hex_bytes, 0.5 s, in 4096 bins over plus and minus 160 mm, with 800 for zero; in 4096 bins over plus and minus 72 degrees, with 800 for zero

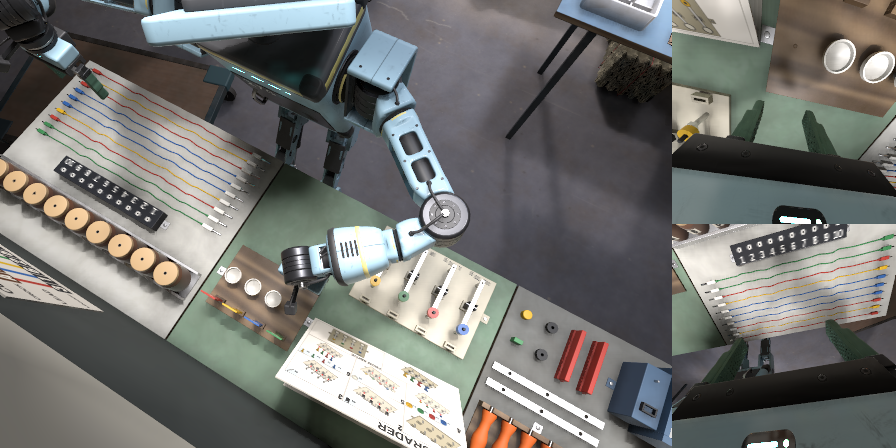R -575 726 569, 0 100 0, -88 0 48, 110. L -80 1004 167, 1 100 1, -87 0 49, 55. Base. Camera 1107, 0 95 31, 100 0 0

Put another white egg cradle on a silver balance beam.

800800800800800800000B7EAE4961800800800811800800800
